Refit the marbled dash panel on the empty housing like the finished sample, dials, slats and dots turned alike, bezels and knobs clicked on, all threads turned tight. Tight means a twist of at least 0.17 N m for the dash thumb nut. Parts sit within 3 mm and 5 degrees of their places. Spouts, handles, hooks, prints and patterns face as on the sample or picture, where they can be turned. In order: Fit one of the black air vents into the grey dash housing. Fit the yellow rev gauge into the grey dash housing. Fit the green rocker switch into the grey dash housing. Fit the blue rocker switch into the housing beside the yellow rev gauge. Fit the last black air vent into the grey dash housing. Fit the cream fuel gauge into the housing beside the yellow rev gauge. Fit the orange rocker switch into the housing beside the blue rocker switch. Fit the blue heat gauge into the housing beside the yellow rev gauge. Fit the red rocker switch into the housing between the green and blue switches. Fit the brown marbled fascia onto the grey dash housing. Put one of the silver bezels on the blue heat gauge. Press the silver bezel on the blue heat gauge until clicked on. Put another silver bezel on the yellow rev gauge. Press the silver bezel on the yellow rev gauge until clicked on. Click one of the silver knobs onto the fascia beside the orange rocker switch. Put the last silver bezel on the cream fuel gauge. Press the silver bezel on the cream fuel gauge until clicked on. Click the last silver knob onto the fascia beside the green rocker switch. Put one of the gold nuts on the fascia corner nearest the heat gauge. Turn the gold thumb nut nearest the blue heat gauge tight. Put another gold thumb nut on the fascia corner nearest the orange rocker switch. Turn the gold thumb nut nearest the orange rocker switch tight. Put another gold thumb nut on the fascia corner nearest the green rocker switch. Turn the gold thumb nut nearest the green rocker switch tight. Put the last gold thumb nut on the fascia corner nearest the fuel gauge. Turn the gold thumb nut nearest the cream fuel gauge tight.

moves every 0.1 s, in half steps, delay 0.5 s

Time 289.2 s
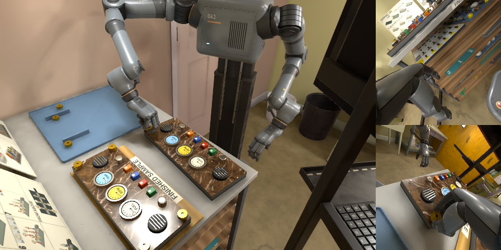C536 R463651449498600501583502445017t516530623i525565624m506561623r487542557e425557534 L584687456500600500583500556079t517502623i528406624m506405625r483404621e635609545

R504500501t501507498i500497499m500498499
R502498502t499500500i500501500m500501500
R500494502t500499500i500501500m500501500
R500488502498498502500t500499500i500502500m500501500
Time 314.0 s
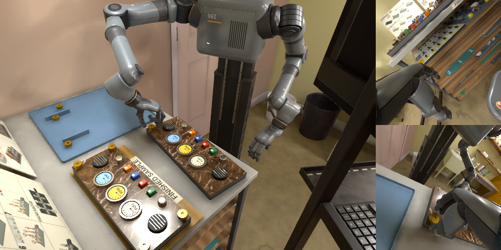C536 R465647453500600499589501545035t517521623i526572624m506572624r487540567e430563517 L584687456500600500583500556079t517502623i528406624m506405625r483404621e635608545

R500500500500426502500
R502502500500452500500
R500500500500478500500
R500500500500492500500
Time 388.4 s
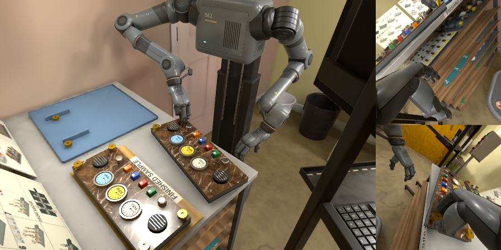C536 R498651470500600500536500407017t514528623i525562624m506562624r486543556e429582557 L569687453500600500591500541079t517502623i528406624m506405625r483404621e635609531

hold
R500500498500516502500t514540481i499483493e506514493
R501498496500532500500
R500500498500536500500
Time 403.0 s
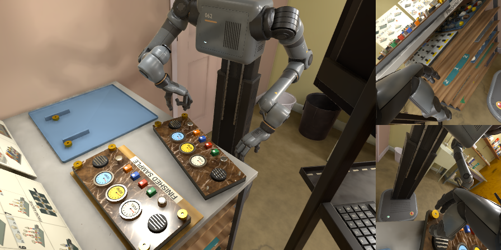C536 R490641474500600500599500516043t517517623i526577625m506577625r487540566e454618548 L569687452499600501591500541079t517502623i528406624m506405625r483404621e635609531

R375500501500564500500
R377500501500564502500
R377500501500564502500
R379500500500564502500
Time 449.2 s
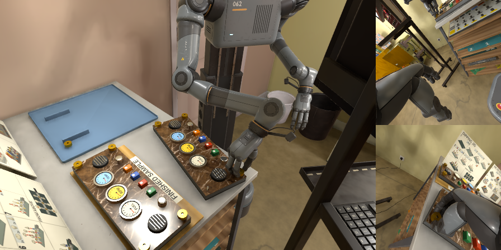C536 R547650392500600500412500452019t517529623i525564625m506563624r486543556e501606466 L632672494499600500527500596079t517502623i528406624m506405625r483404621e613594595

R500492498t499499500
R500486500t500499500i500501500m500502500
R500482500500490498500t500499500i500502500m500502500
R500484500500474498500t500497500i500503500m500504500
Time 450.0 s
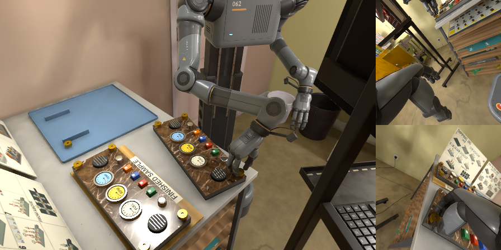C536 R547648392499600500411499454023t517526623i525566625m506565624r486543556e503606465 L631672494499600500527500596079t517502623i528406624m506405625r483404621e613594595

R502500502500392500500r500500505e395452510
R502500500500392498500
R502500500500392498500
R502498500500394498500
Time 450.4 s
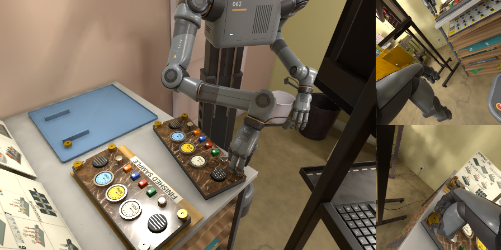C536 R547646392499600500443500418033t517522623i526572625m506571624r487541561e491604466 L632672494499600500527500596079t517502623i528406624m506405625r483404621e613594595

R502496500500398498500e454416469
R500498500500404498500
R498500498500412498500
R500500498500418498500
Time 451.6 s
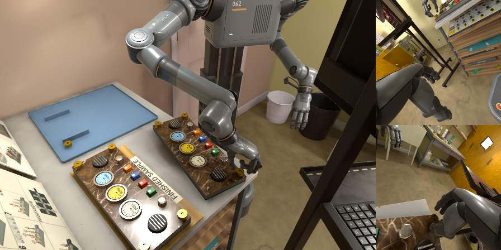C536 R546647392499600499600501495034t517521623i526572625m506572624r487540567e463570453 L631672494499600500527500596079t517502623i528406624m506405625r483404621e613594595

R502500500500394502500
R502500500500394502500
R502498500500392502500e594484484
R502498498500392502500
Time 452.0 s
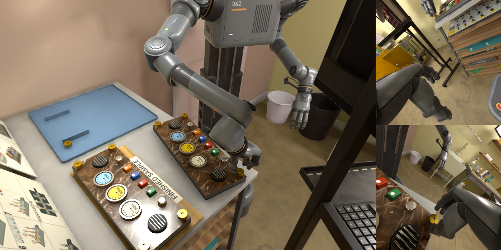C536 R546647392501600499576500565034t517521623i526572625m506572624r487540567e480573444 L631672494499600500527500596079t517502623i528406624m506405625r483404621e613594595

R502498498500394502500
R502498500500408502500
R500498500500430502500e505488495
R500500498500456502500
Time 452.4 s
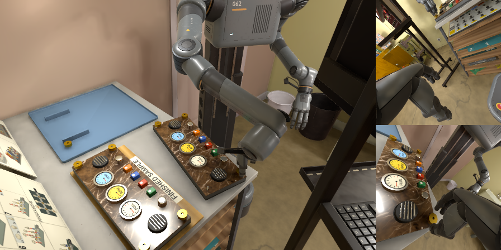C536 R547647392502600500508500600034t517521623i526572625m506572624r487540567e502572438 L632672494499600500527500596079t517502623i528406624m506405625r483404621e613594595

R500500498500480502500e503484495
R502502500500494500500
hold
R500500500500500500500
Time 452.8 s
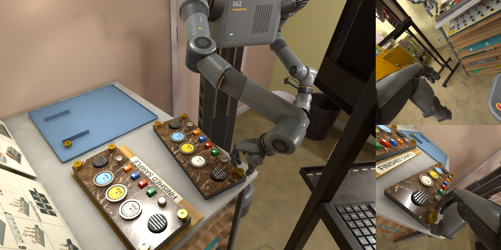C536 R547646392501600501441500580034t517521623i526572625m506572624r487540567e512570437 L632672494499600500527500596079t517502623i528406624m506405625r483404621e613594595

hold
hold
R496512501t500503500i500496499m500497500
R492524500t500508500i499494499m500492500
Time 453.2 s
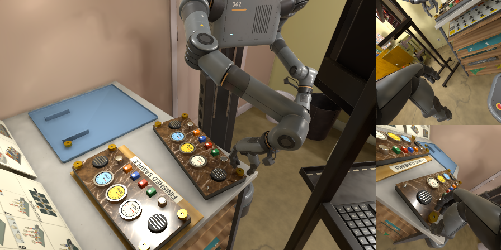C536 R547646392501600501429500571034t517521623i526572625m506572624r487540567e512567436 L632672494499600500527500596079t517502623i528406624m506405625r483404621e613594595

R494520499t500510500i500495500m500490500
R498508500t500504500i500497500m500495500
Rt500498500i500501500m500501500
Rt501509498i500495499m500495498r500500499
R500502500500508500500t502522493i499490497m500490496r500500497
R500500500500518500500t502526491i499488497m500487495
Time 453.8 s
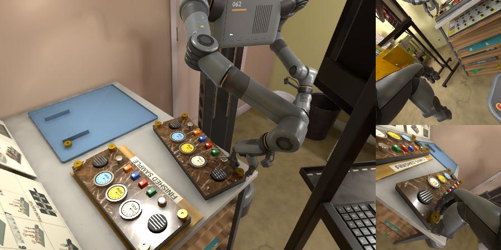C536 R546649392500600501429500571028t517524623i526569624m506569624r487540567e512568436 L632672494499600500527500596079t517502623i528406624m506405625r483404621e613594595

R500500500500538500500t502519493i499491497m500491496r500500497
R498500502500558500500t502520493i499489497m500490496r500500497
R498500502500582500500r500500497
R498500502500602500500r500500497e471500500
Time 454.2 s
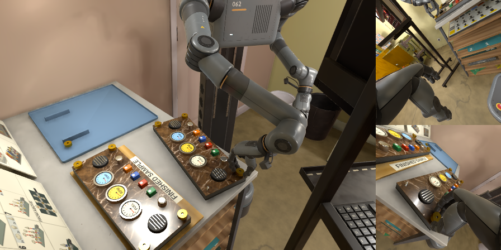C536 R546650392500600501429500571022t517528623i525567624m506565624r487540566e513569437 L631672494499600500527500596079t517502623i528406624m506405625r483404621e613594595

R498500502500610500500t503524492i499488497m500489496r500500497
R500500502500610500500t504527490i499487496m500487495
R500500502500610500500t504530488i499485495m500486494r500501498e391504513
R500500502500610498500r500501498
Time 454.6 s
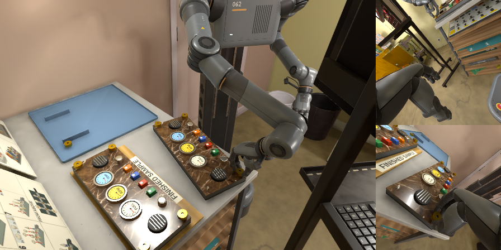C536 R546650391500600500451500587018t517530623i525566624m506564624r487540563e514570437 L632672494499600500527500596079t517502623i528406624m506405625r483404621e613594595

R500500502500610498500
R500498502500610500500r500501499e387490540
R500498502498608500500
R500500500498604500500t504528489i499486496r500501499
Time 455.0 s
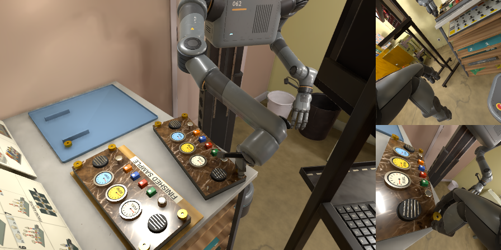C536 R546650392500600500527500596018t516530623i525565624m506563624r487540559e502571438 L632672494499600500527500596079t517502623i528406624m506405625r483404621e613594595

R500498500498592500500
R500498500498578500500t504526490i499487496m500487494
R502500500500570500500e468496526
R502500500500568498500t504524491i499487496m500488495e472538541
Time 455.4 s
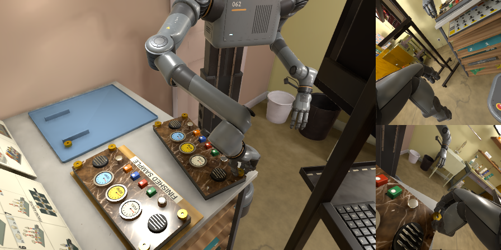C536 R546650392499600500589500545018t516530623i525565624m506563624r487542557e478570444 L631672494499600500527500596079t517502623i528406624m506405625r483404621e613594595

R502498500498572498500e480572553
R502498500498574500500e493590558
R500498498500586500500t503524491
R500498498500602500500
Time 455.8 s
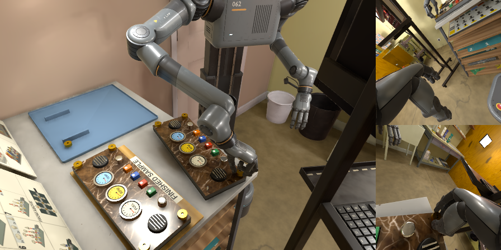C536 R545650392499600500598501478018t517530623i525566624m506563624r486543556e463566451 L631672494499600500527500596079t517502623i528406624m506405625r483404621e613594595

R498498498498610500500
R498498498498612500500
R498498498500612500500
R500500498502612502500e603552490
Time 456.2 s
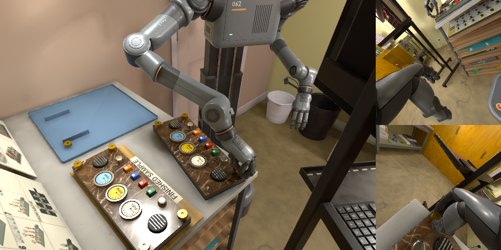C536 R546650392499600500574500432018t517530623i525566624m506563624r486543556e460578461 L631672494499600500527500596079t517502623i528406624m506405625r483404621e613594595

R500500500502612502500
R500500500502612502500
R500500502502594502500
R500500502502566500500e569500487
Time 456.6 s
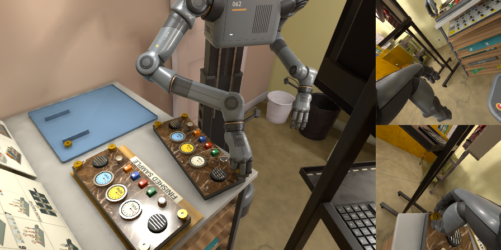C536 R546650392500600500505500400018t518530623i525566624m506563624r486543556e470597469 L631672494499600500527500596079t517502623i528406624m506405625r483404621e613594595

R499500504502536500500
Rt502523492i499488497m500490496
R497500503500502500500t501522493i499489497
Rt501523491i499488496
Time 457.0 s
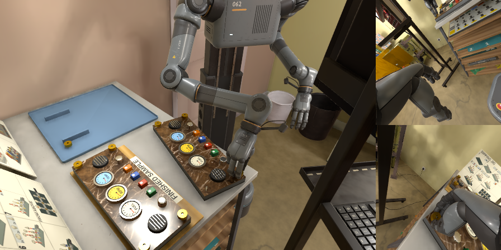C536 R546650392500600500430500429018t518530623i525565624m506563624r486543556e493606467 L632672494499600500527500596079t517502623i528406624m506405625r483404621e613594595

Rt501521493i499489497m500491496
R500500502t500510498i500495499m500496499
R500498500t500499500i500501500m500501500
R500494500i500501500
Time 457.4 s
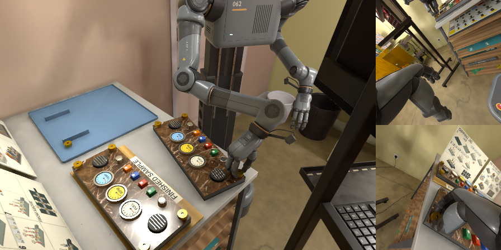C536 R546650391500600500411500455018t518530623i525566624m506563624r486543556e503606465 L632672494499600500527500596079t517502623i528406624m506405625r483404621e613594595

R500488500t500499500i500502500m500502500
R502484498500492500500t500499500i500502500m500502500
R503482497500482500500t500497500i500504500m500504500
R502488498500454500500t500494500i500505500m500507500r500498505
R500494498500420500500t499495500i500503500r500499505
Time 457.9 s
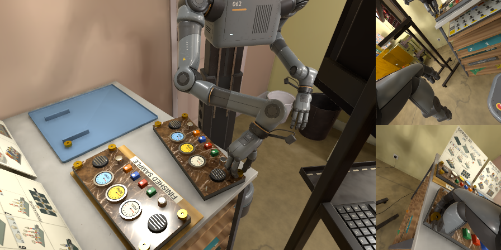C536 R546650391500600500411500455020t518528624i525566625m506563625r486543556e503606465 L632672494499600500527500596079t517502623i528406624m506405625r483404621e613594595

R500498500500398500500r500499505e393480511
R500498502500394500500r500500506
R502500502500394500500r500499505
R502500500500392498500r500499504e402448507
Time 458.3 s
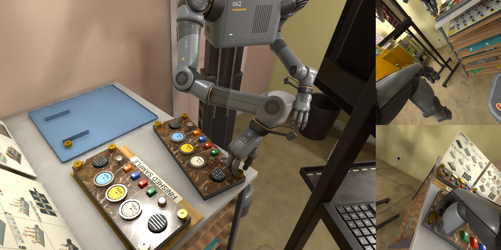C536 R546647391500600500414500450025t518526624i526569625m506566625r486543556e501606465 L632672494499600500527500596079t517502623i528406624m506405625r483404621e613594595

R502498500500392498500
R502498500500394498500
R502498500500396498500e446418474
R500498500500400498500
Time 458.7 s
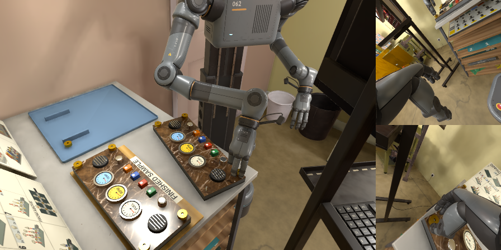C536 R546646391499600500464500407034t517522624i526572625m506572625r487541562e482602467 L631672494499600500527500596079t517502623i528406624m506405625r483404621e613594595

R498498498500406498500
R500498498500414498500
R501498496500420498500
R498498498502420500500
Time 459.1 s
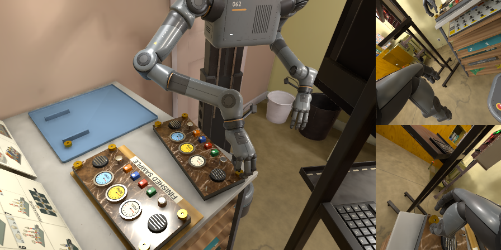C536 R547647392498600500541501409034t517522624i526572625m506572625r487540566e464590467 L631672494499600500527500596079t517502623i528406624m506405625r483404621e613594595

R500498500502414500500
R502498500502408498500
R504498499502400498500
R504498499502396498500
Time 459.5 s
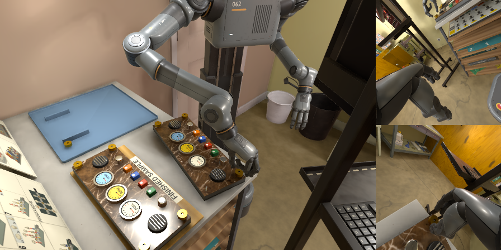C536 R546647392499600499590501456034t517522624i526572625m506572625r487540566e460573458 L631672494499600500527500596079t517502623i528406624m506405625r483404621e613594595

R504498499502394500500
R502498500500392500500
R502498500500392502500
R502500500502394502500
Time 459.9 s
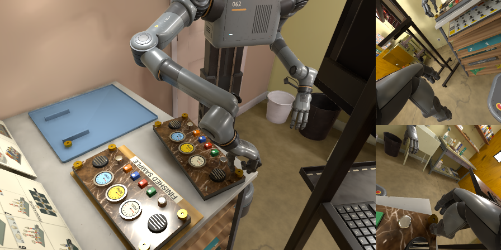C536 R546647391499600499598501518034t517522624i526572625m506572625r487540566e469572449 L631672494499600500527500596079t517502623i528406624m506405625r483404621e613594595

R504498501502394502500e602482486
R502498500500394502500
R500498498498394502500
R502498498500402502500
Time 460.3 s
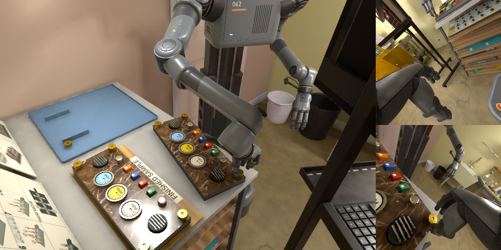C536 R546647391501600499557500582034t517521624i526572625m506572625r487540566e491573440 L631672494499600500527500596079t517502623i528406624m506405625r483404621e613594595

R502498500500424502500e507492497
R502498500500450502500e499482494
R500500498500476502500
R500500498500492502500
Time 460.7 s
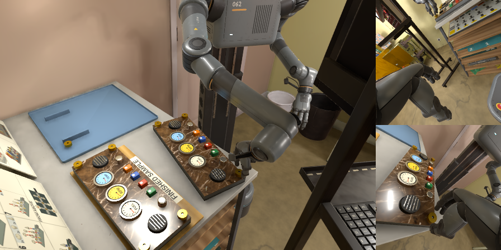C536 R546647391502600500483500599034t517522624i526572625m506572625r487540566e510570437 L632672494499600500527500596079t517502623i528406624m506405625r483404621e613594595

R500500500
hold
hold
R494514501t500505500i499495500m500495500
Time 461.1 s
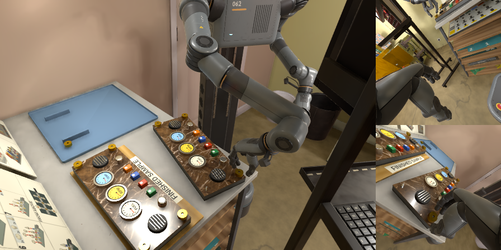C536 R547646391501600501432500573034t517522624i526572625m506572625r487540566e512568437 L631672494499600500527500596079t517502623i528406624m506405625r483404621e613594595

R490526500t500511500i499489500m500489500
R492520500t500508499i500496499m500497499
R498506500t500501500i500499500m500499500
Rt501508497i500494498m500495498r500500499
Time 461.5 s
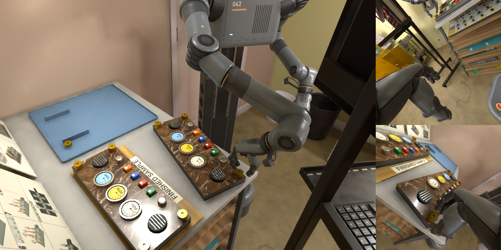C536 R547646391500600501429499571034t517522624i526572625m506572625r487540566e513568436 L631672494499600500527500596079t517502623i528406624m506405625r483404621e613594595

R500502500t502520494i499487497m500489497r500500497
R500502500500508498500t504530488i499482494m500484493e500494498
R500500500500518498500r500500497
R500500500500538500500t504530488m500486494r500500497
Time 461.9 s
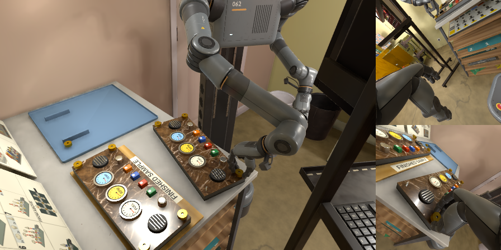C536 R545650391500600501429499571022t516528624i525566625m506565625r487540566e513569437 L631672494499600500527500596079t517502623i528406624m506405625r483404621e613594595

R500500500500558500500i499484495r500500497
R500500502500580500500t503523492i499488496m500489495r500500497
R500502502500598500500t503520493i499489497m500490496r500500497
R500502502500606500500t503522493i499488497e447502498
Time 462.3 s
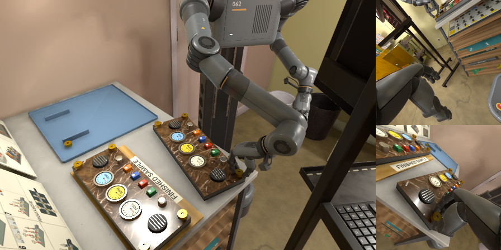C536 R545650391500600501431500572019t517529623i525564624m506564624r487540564e513569437 L631672494499600500527500596079t517502623i528406624m506405625r483404621e613594595

R502500502500606500500t503525491i499487496m500488495r500501498
R502500502500606500500t503527490i499485495m500487495
R502500502500608498500t503529489r500501499e383504521
R502500500500608498500t503528489r500501499
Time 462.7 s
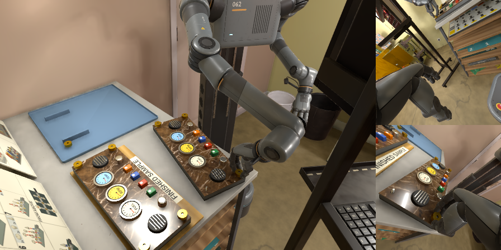C536 R545650391500600500466500594019t517529623i525564624m506564624r487540560e514570437 L632672494499600500527500596079t517502623i528406624m506405625r483404621e613594595

R502500500500606498500t503525491i499487496m500489495r500501499
R502500500498606500500t503528489i499486495m500487494r500501499e396488543
R502500498498604500500r500501499
R502500498498592498500t503527490m500488495
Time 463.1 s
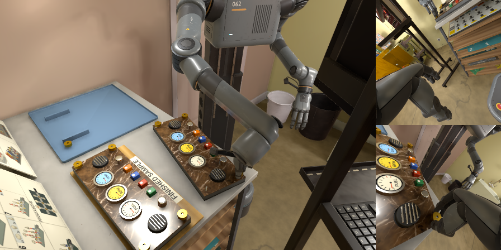C536 R545650391499600500543501590019t517529623i525564625m506564624r487541558e498571438 L631672494499600500527500596079t517502623i528406624m506405625r483404621e613594595

R504498499500578498500
R505500497500572498500
R504500499500570498500e470524534
R504498499498570498500e477560548
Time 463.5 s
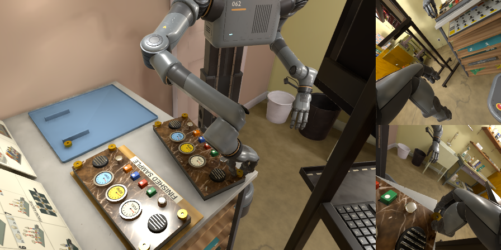C536 R545650391499600500595501532019t517529623i525564624m506564624r487542557e474570446 L631672494499600500527500596079t517502623i528406624m506405625r483404621e613594595

R502498498498572500500
R501498496498566500500
R501498496498554500500
R501498496498532500500t505527490i499488496
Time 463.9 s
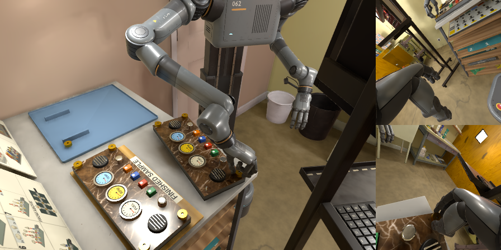C536 R545651392499600500596501471018t516529623i525563624m506564624r486543556e463566452 L631672494499600500527500596079t517502623i528406624m506405625r483404621e613594595

R500498498500512500500
hold
Rt506526490
Rt505521493i499491497m500489495
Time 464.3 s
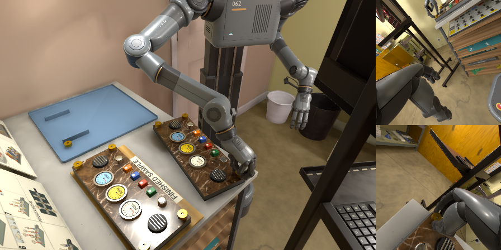C536 R546651392499600500571500429018t515529623i525563624m506564624r486543556e460578461 L631672494499600500527500596079t517502623i528406624m506405625r483404621e613594595

Rt502508498i500496499m500496498
Rt499500500i500501500m500501500
Rt500499500i500501500m500501500
Rt500499500i500502500m500502500
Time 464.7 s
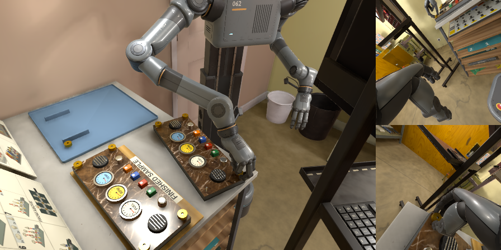C536 R546651392500600500560500420018t515529623i525563624m506564624r486543556e460582463 L631672494499600500527500596079t517502623i528406624m506405625r483404621e613594595

Rt500499500i500502500m500502500
Rt501495500i500505500m500505500r500500501
Rt502494500i501505500r500499505
Rt502496500i500505500r500499506
Rr500499505
Rm500501500r500499505
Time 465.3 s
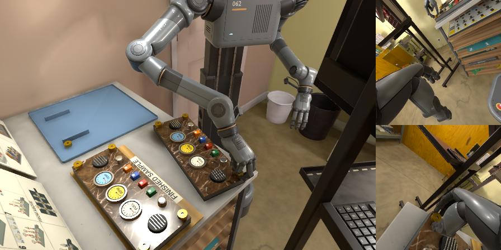C536 R546650391500600500560500420023t514526623i525565624m506567624r486543556e461582463 L631672494499600500527500596079t517502623i528406624m506405625r483404621e613594595

R500496500r500499504
R500490500r500499504
R500482500500492500500
R502480502500480500500
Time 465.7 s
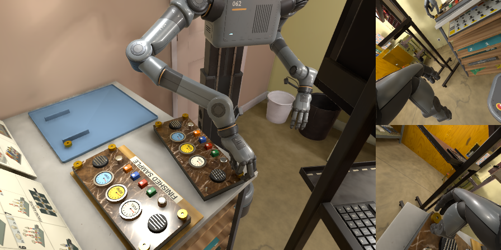C536 R546650391500600500560500420033t516521623i526571624m506571624r487542560e461582463 L631672494499600500527500596079t517502623i528406624m506405625r483404621e613594595

R502488502500454500500
R500496502502432500500
R498500500500430500500
R498500498500438500500
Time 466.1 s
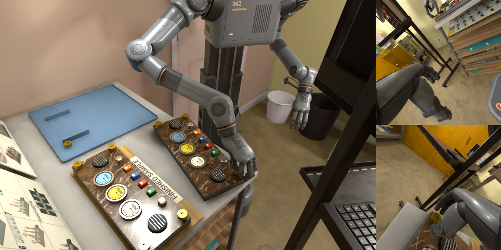C536 R546649391500600500560500420035t516521623i526572624m506572625r487540566e460581463 L631672494499600500527500596079t517502623i528406624m506405625r483404621e613594595

R500500500500458500500
R502496500500478498500
hold
hold
